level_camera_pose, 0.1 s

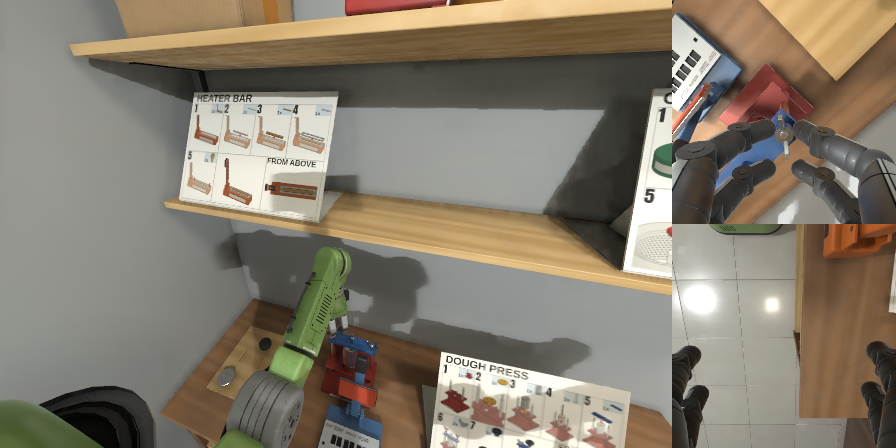R 610 641 -98, 0 100 0, 29 0 96, 126, tips 18 -74 147, 18 74 147, -18 74 147, -18 -74 147. L -9 619 446, 0 100 0, -40 0 92, 13, tips 18 14 146, 18 -15 146, -18 -14 146, -18 14 147. Base. Camera 874, 0 49 87, 100 0 0
R652660225500600500529500596126t500500500i500500500m500500500r500500500 L498655361500600500460500592013t500500500i500500500m500500500r500500500 B500500500

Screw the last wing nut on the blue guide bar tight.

L498655362500600500422500563012
